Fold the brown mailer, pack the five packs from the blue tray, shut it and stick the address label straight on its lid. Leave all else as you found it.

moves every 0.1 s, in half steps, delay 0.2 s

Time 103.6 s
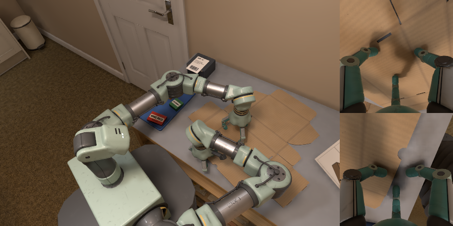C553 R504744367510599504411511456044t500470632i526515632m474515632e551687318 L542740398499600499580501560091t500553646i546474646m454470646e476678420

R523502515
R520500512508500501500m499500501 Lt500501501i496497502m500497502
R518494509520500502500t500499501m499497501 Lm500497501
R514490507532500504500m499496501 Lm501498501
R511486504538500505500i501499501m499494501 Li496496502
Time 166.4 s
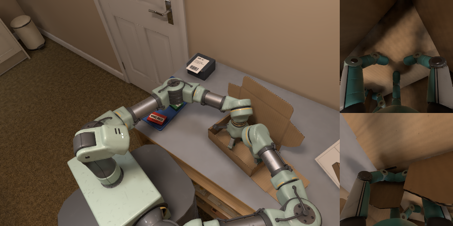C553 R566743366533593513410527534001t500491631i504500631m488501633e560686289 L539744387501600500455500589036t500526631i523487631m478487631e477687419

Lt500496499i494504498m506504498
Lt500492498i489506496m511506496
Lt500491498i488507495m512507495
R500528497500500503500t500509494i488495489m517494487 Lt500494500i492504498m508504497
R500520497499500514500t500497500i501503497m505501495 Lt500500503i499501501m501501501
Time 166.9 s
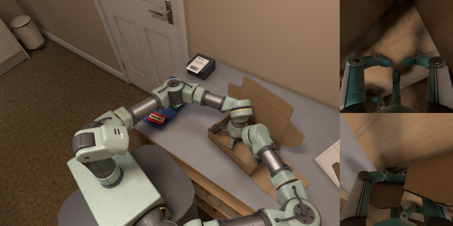C553 R566743366533594513410527534001t500491631i504500631m488501633e560686289 L539745387501600500455500589018t500519627i514492627m486492627e477688419

R502514496496500524500t500484503i516512501m490509499 Lt500504505i504498504m495498504
R502504496494500531500t500481503i520514502m485512501 Lt500505506i506496505m493496505
R499490496496500529500t500481504i524517503m483513501 Lt500506506i508496506m492496506
R497472497i525517505m491509501 Lt500506506i508495506m492495506
R500458500i519513503m497504500 Lt500507505i508495505
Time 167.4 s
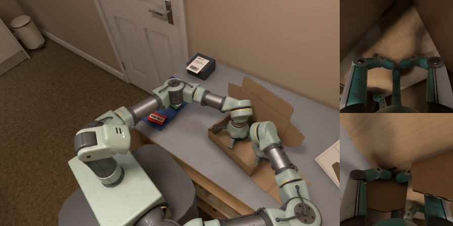C553 R566743366518598510407513534032t500474633i517509630m476511632e560685290 L539745387500600500455500589015t500518626i512493626m487493626e476688419

R503448503i508505501 Lt500506505m493495505
R506450501499492498500i497498501 Lt500506505i507495505m493495505
R505456493497478497500i493495500m501500500 Lt500506505
R506462485495464497500
R507464481493456495500t500501499i493495497m504498498 Li506496505m493496505
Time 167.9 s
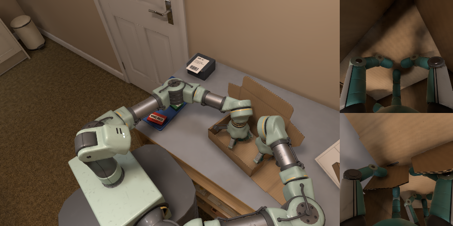C553 R567734365514598510404511527048t500470633i530518633m473515632e561680289 L539745387501600500455500589020t500519627i515492627m485492627e476688419

R505450475493458498500t500505498i488493495m509495496
R502428465494466505500t500509495i484490491m514492492 Lt500506505i506496505
R501418445495474512500t500508496m511494494
R504426421494480515500t500496502i506502503m493504504 Lm494496505
R515452402493482516500
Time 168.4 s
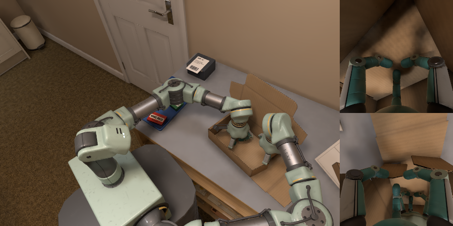C553 R568724359511599510401511504022t500477629i516509626m485509626e561671284 L539745387501600500455500589021t500519627i515492627m485492627e476688419

R526480390493482516500i511506506
R541506390494482518500t500497501
R554524396494482518500 Li506496505
R561540405491482518500
R562558415491482518500
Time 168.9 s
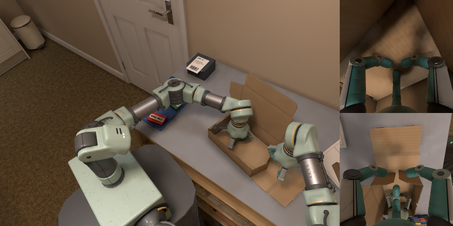C553 R573719338498600506400499491043t500470633i526515632m474515633e561668266 L539745387501600500455500589021t500519627i516492627m484492628e476688419

R558574429493482516500
R546592443493484516500
R532586460495486512500
R516558479
hold
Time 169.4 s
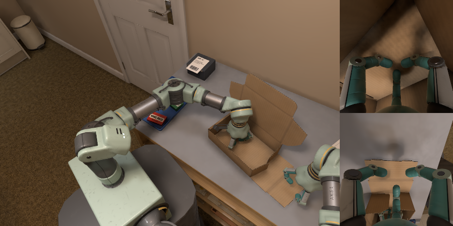C553 R584735323486599500403486479044t500470633i526515632m474515633e561674261 L539745387501600500455500589021t500519627i516492627m484492628e476688419

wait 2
R500498500
R500500500 L496520501
R498508501 L496524501
R497520503 L496530501
R497528505
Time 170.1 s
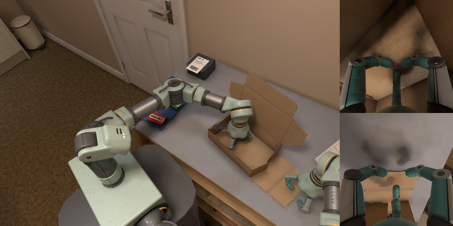C553 R585738322485599499404485477044t500470633i526515632m474515633e561676261 L539745387501600500455500589021t500519627i516492627m484492628e476688419

R497530505
R495524509
R492512512
R487504516
R487500516
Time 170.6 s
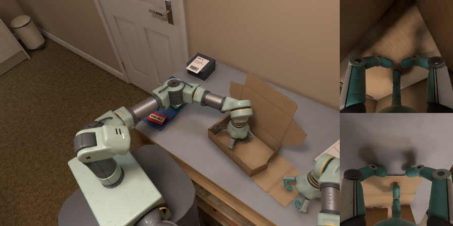C553 R584743323485599500404485477043t500470632i526515632m474515633e561679262 L539745387501600500455501589021t500520627i516492627m484492627e476688419

R487492513510498497500
R488482510524496491500
R488476510531496484500
R489474509536496481500 L496530501
R488478510536494478500
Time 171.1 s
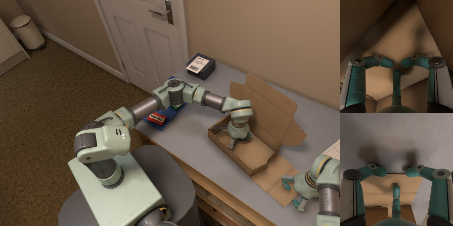C553 R583742324488599506403490477045t500468633i526515632m474515633e560680256 L539745387501600500455500589021t500520627i516492627m484492627e476688419

R488482510536494478500t500503499
R488484510535494476500
R489488512533496477500t500503499
R489490512523508484500t500503500
R489494515512524490500t500504500
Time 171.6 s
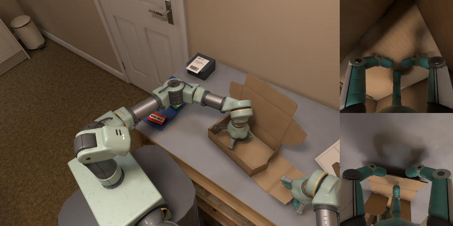C553 R583738325506595532404514476045t500468632i526515632m474515633e555683241 L539745387501600500455500589021t500520627i516492627m484492627e476688419

R489496515505536496500
R490500516502540499500
R492500515500542500500
R492500515500540500500t500504499
R493500514500530500500
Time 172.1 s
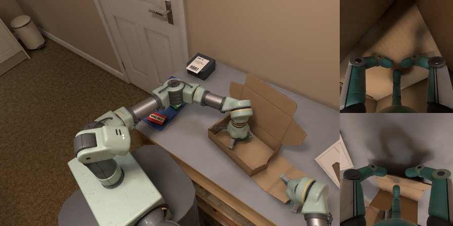C553 R583738326517592534402519497044t500469633i526515632m474515633e555685239 L539745387501600500455500589021t500520627i516492627m484492627e476688419

hold
hold
Rt500504498i497502500
hold
Ri496503500
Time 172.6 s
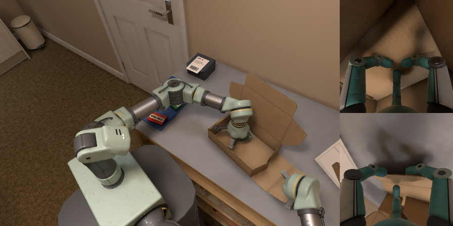C553 R583738327523592532403520513045t500470633i529513632m474515633e555685241 L539745387501600500455500589021t500520627i516492627m484492627e476688419

Ri496503500
R492496506503500503500t500500501i499505503m496502503
R491480508509498508500t500496509i506510513m489506512
R486460509517498512500t500488513i507510513m490506511
R482440513519498507500t500490510i508511511
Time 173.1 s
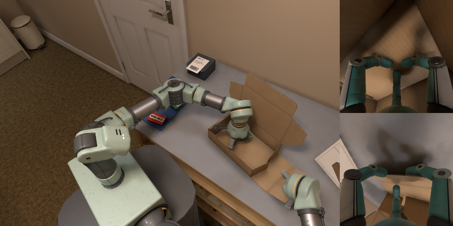C553 R582737328521592533402518512050t500469635i531516637m470517637e555685240 L539745387501600500455500589021t500520627i516492627m484492627e476688419

R478424511520500496500t500493504i503509505
R468410511527502480500t500497501
R459402510534508472500t500497500i499504501
R465404514535524486500t500499499i498501500
R474414522533542512500i497499499
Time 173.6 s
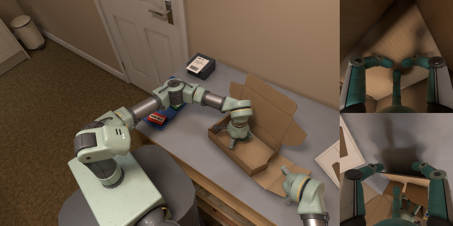C553 R579724330523586546403519514071t500459645i540526648m464521644e552682233 L539745387501600500455501589021t500520627i516492627m484492627e476688419

R480428529531554534500i497498498
R480442535529558544500i497497497
R474454537528558547500i497496497e517490536
R468466537525560552500e518496537 Le501526494
R457486533517566574500i498498498e520500546
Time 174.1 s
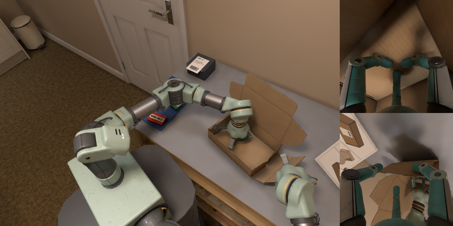C553 R573708335530578555411502546069t500458644i537524646m464521644e553681236 L539745387501600500455501589021t500520627i516492627m484492627e476688419

R446506529504562596500
R438524528483538605500
R432532528473506598500
R429528520476474575500
R431518511486458548500i502501500
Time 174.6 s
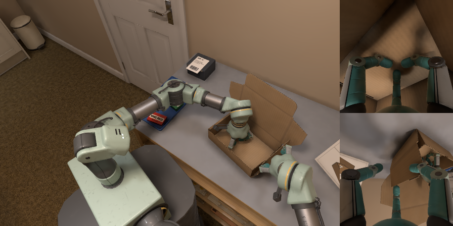C553 R563708340504586550447459575066t500458644i534520644m464521644e558682247 L539745387501600500455500589021t500520627i516492627m484492627e476689419

R451508504495464525500i502501501
R473502502
R491500502501492504500
R497500503
hold
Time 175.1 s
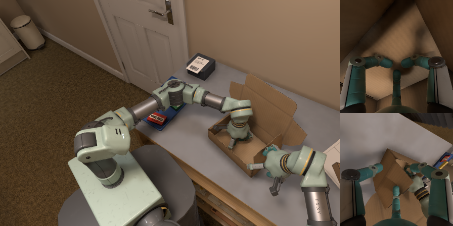C553 R552711342471587540446451568068t500458644i536521644m463520644e559683253 L539745387501600500455500589021t500520627i516492627m484492627e476689419

Rm501502500
R492516506502500490500
R485540513509502477500
R479560512518508456500m501502501
R477570506532518435500
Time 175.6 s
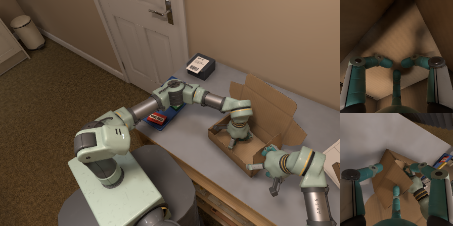C553 R551714343474587542444451567067t500458644i536521644m464520644e559684252 L539745387501600500455500589021t500520627i516492627m484492627e476689419

R483558504535522432500m500502501e476526437
R497536513523516452500e488510471
R511518522501512479500
R512516527476512499500
R505518525462516508500m500500501
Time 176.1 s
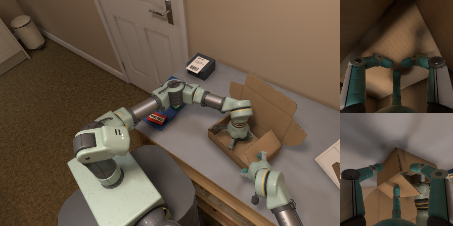C553 R551724345511582555436463568068t500458644i536521644m464522644e556689244 L539745387501600500455500589021t500520627i516492627m484492627e476689419

R497520521457514507500
R492518522457512505500m499499501
R483516535456504503500
R480510538456496513500m499499501
R488498526465488539500
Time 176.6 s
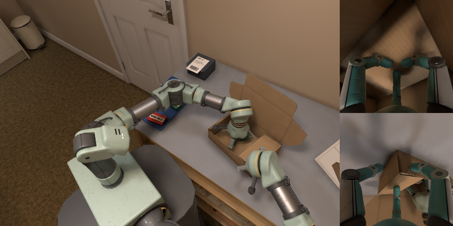C553 R549727349511595530442481580069t500458644i537521644m463522644e561684263 L539745387501600500455500589021t500520627i516492627m484492627e476689419

R501486510470484564500 L496530501
R511476504466486578500
R523472515465490571500
R546476537473494546500m502498500
R562490550492498515500m502497500
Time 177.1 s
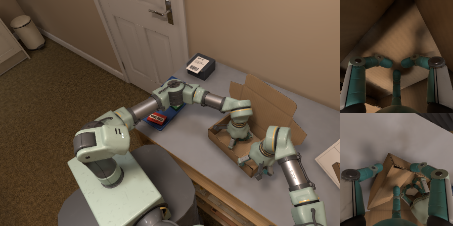C553 R549724352470595506444477579068t500458644i536521644m464522645e562679277 L539745387501600500455500589021t500520627i516492627m484492627e476689419

R561508548511502478500
R545518535522506458500m498498500
R524514519519506463500m497498500
Rm496498500
R504502505504502492500m496498500
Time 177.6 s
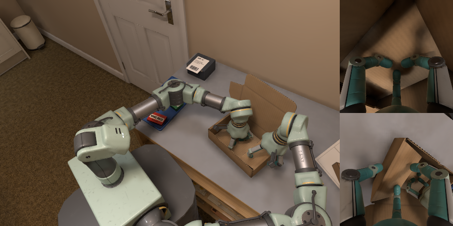C553 R559725359481597512442479579066t500458644i536521644m467521644e562677283 L539745387501600500455500589021t500520627i516492627m484492627e476689419

Rm496498500
R501502502m496498500
Rt500502497i498499497m499498497
R499504496499500496500t500505494i496497494m503497494
R498508491498500491500i496498494m504497494
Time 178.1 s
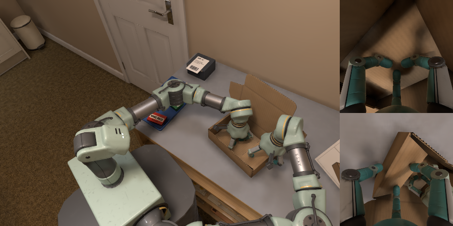C553 R559726360485598515442479579067t500459644i536521644m464521643e562678282 L539745387501600500455500589021t500520627i516492627m484492627e476689419

R497512490497500490500t500505494i496498494m505497494
R498516491494500490500i496498494m505496494
R501520494491500492500i496497495m505496495
R502522496489500493500t500501499i496496497m505496497
R505524496489500493500t500502498i495495498m505496499
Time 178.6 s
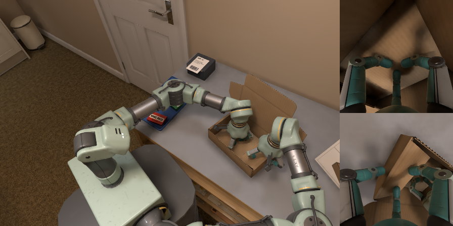C553 R559728358491599512440485579053t500466636i529519634m470518634e562678281 L539745387501600500455500589021t500520627i516492627m484492627e476689419

R506526495489500493500t500503497m505496499
R505526493489500493500t500503497
R505522493489500493500t500503499i496496500m504497500
R505522493489500493500t500503500i496497500m504497500
R503522495491500492500t500503500i496497500m504497500
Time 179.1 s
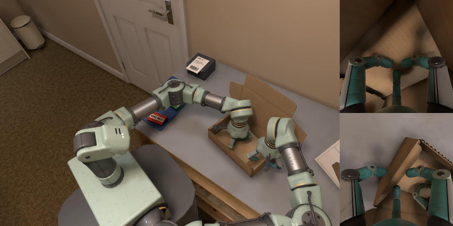C553 R560732357496600505440493580043t500469632i525515632m475515632e562678284 L539745387501600500455501589021t500520627i516492627m484492627e476689419

R505522496491500492500i496497500m504497500
R505522496491500492500t500506500i496497500m504497500
R506524495489502493500i497496500m503496500
R506526492489502493500i497495500m503495500
R508524491t500504500i497494500m503495500
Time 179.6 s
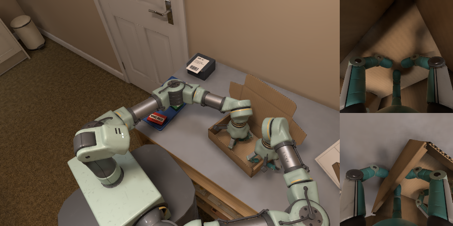C553 R560736357501600499440501580033t500475633i520515633m481515632e561678287 L539745387501600500455501589021t500520627i516491627m484492627e476689418

R507522489495500497500
R507520489t500504500
R507520489t500498499i500494500m502493500
R508520491i503495500
R508522491t500502499i500493499m500494499
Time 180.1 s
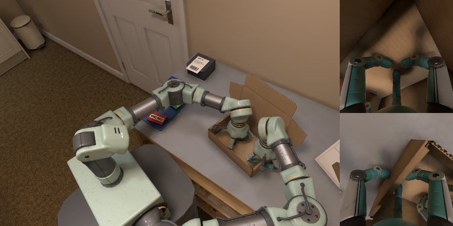C553 R560738357503600497439504579030t500478633i517516632m483516632e561678288 L539745387501600500455501589021t500519627i516491627m484491627e477689418

Rt500510495i491488493m509488493
Rt500516491i483484487m516484487
R507514489497502500500t500517489i480482484m519482484
hold
Rt500516492i488485490m512485489
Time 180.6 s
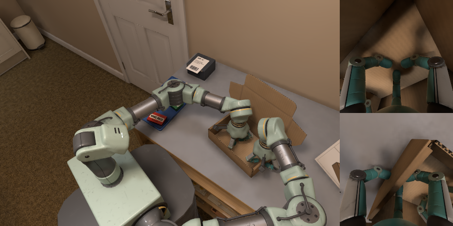C553 R561739356504600496440505580013t500483629i507511626m493511626e561679288 L539745387501600500455501589021t500519627i516491627m484491627e477689418

Ri490491493m511491492
Rt500512495i489490493
Rt500514494i488489491m512489490
Rt500515492i487489489m513489488
hold
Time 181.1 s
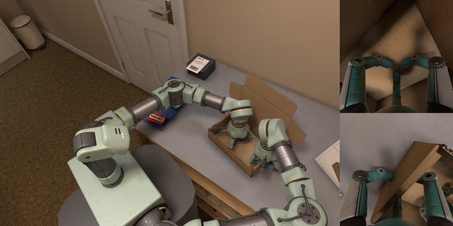C553 R561739355504600496440505580007t500486629i506508627m493508627e561678288 L539745387501600500455500589021t500520627i516492627m484492627e477689418

hold
R501500502500500500500
hold
hold
hold
R500500500
Ri486489487m514489486
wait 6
Rt500513492i487490488m513490488
R500504500t500506496i494495495m506495495
R500510500498500501500t500499500i499500500m500500501
R500512500t500498500i501501500m499501500
Rt500497500i503501500m497501500
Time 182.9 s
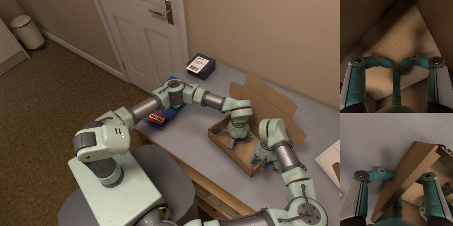C553 R562739355504600496440505580007t500486630i506508628m493508628e561678288 L539745387501600500455500589021t500520627i516492627m484492627e476689419

Rt500496500i504502500m497502500
Rt500497500i503501500m497501500
Rt500499500
hold
hold
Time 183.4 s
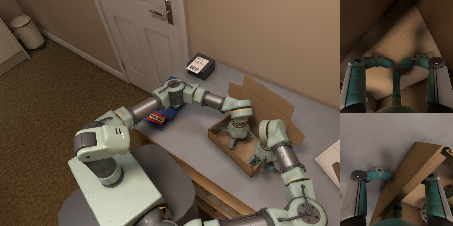C553 R561741355503600496440506580015t500482630i510510628m489510629e561679288 L539745387501600500455500589021t500520627i516492627m484492627e476689419

hold
R498500501
hold
Ri501500500m499500500
R500502500t500499501i504500502m496500502
Rt500498502i505500504m495500503
Ri505500504m495500503
Ri504500502
Ri502500501m498500501
hold
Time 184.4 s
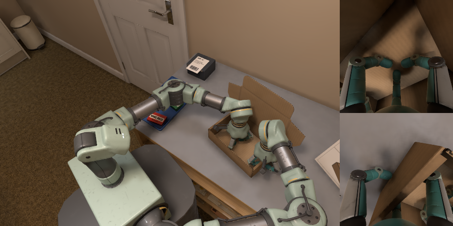C553 R561741355503600496440505580021t500481632i515510632m485510631e561679288 L539745387501600500455500589021t500520627i516492627m484492627e476689419

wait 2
R500472500501500502500t500499500i502501500m498501500
R500444500503500503500t500494500i506503500m494503500
R501422502505500503500
R502418499 L496522501
R506426492504500505500 L496480501
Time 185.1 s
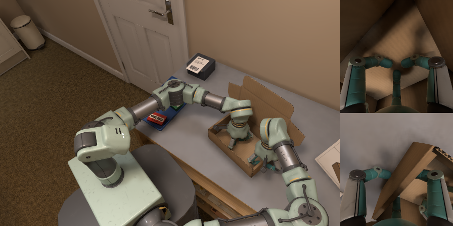C553 R562734355502600497440504580031t500476632i520512632m480512632e561676287 L539745387501600500455500589021t500520627i516492627m484492627e476689419

R513438484504500505500 L496434501500504503500
R510466484 L497394500500514500500
R503492487 L494372499500530500500t500502501i503498501m497498501
R496514493 L487378500500548500500
R496520498 L485406504500552500500
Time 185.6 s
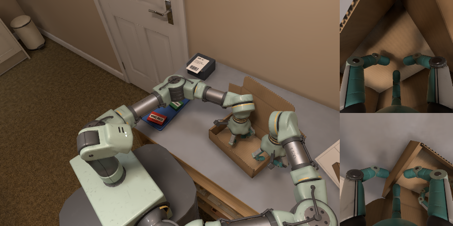C553 R564724353500600499440500580035t500474632i522513632m478513632e561670283 L540733387500600500461500592034t500525632i521488632m479488632e477679419

Ri501500501m500500501 L490444506500538500500
R498496501500500500500 L500516500500490500500
Ri502501503m500501503
Ri502501503
R497498500
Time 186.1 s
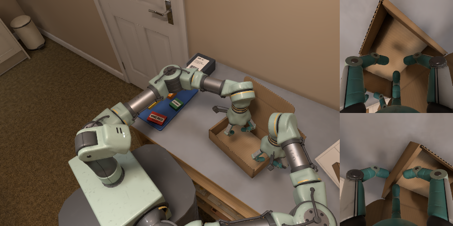C553 R564725353500600500440500580035t500474632i522513632m478512632e561670283 L539726387500600500473500596036t500525632i523487632m478487632e476673420

Ri501501502m499501502
R496504498 L496494498500502500500
R496514498 L493482498500510500500
R497524497 L491470495500520500500
R497526497497500500500 L488462492499526498500
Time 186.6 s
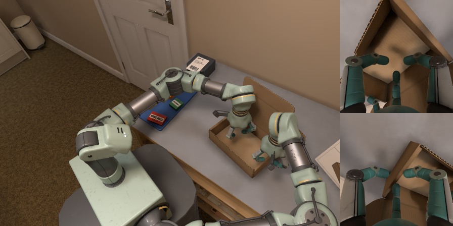C553 R564725353500600501440500580035t500474632i522513633m478512633e561670282 L539725387500600500472500596036t500525632i523487632m478487632e477673420

R497516497i502501502m499502502 L483458496499534498500
R497488497i502501503 L469456510500548500500
R505462488 L452456527500562500500
R525448461498492501500 L435462541500572500500
R542444441500480500500i501500500 L425470547500576500500
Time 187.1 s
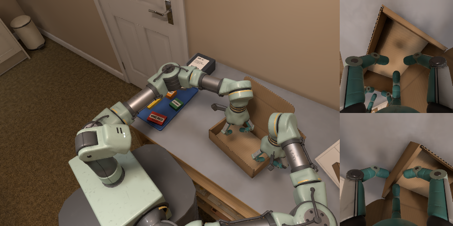C553 R564723352500600500440500580037t500474632i523513634m477514634e561670283 L533717389500600500505500600036t500525632i523487632m478487632e473666423

R543458439500460500500i499500499m501499499 L420476548500576500500
R534472451500440500500 L420480548500576500500
R526480463499428498500i499500499 L422482550498576501500
R524482467499424498500 L429486546500570503500
R523482468499422498500 L452490533500548500500
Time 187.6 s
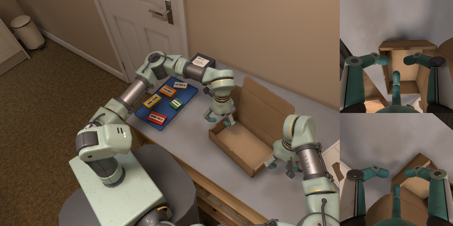C553 R571716342500600500420500559036t500474632i523513633m477513633e561663273 L519713397501600500551500586036t500525632i523487632m478487632e459660434

R523482468502422499500 L472494516
R523484468500420500500 L488496505500508500500
R523484468500420500500
R523484468500422500500
R521484469500422500500
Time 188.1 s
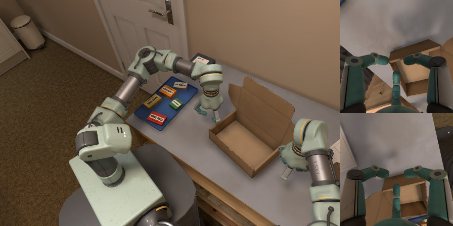C553 R577713336500600500400500508036t500474632i523513633m478513633e560659267 L513712402500600500568500574036t500525632i523487632m478487632e453659438

R523484468500422500500
R520484471500428500500
R512488480500450500500
hold
hold
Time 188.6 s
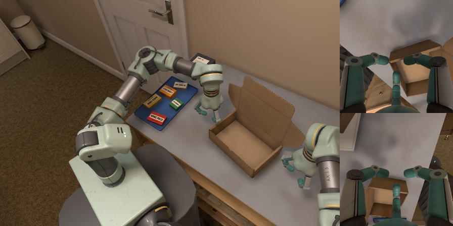C553 R581711330500600500409500459036t500474632i523513633m478513633e559656263 L513712402500600500568500574036t500525632i523487632m478487632e453659438

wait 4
R497496500
R496496498 L496496498
hold
R496496498
hold
hold
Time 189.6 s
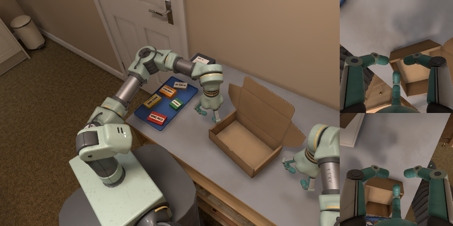C553 R581710329500600500411500455036t500474632i523513633m478513633e559655262 L513711401500600500568500574036t500525632i523487632m478487632e453658438

Lt500501501i500500501m499500501
Lt500509508i508495508m492495508
Lt500526515i524486516m476486516
Lt500540514i539478514m461477514
Lt500543507i537479507m463479507
Lt500530501m476486500
Lt500518498i514492498m486492498
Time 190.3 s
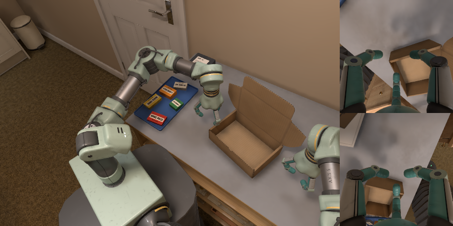C553 R581710329500600500411500455036t500474632i523513633m478513633e559655262 L513711401500600500568500574114t500564649i557467649m443467649e453658438

hold
hold
hold
L455506514500486500500t500492500i495503500m505503500
L415512529500470500500t500487500i490506500m511506500
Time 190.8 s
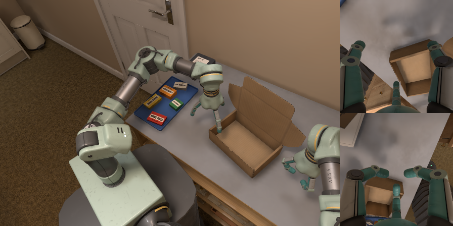C553 R581710329500600500411500455036t500474632i523513633m478513633e559655262 L513711401500600500568500574142t500582647i571459647m429459647e453658438

L390516540500446500500e407536554
L388516541500430500500t500491499i492505499m508505499
L396516537500418500500t500494499i491505499m508505499
L400516534498414501500t500495500i491505500m509505500
L403516534498412501500t500495500i490505500m510506500
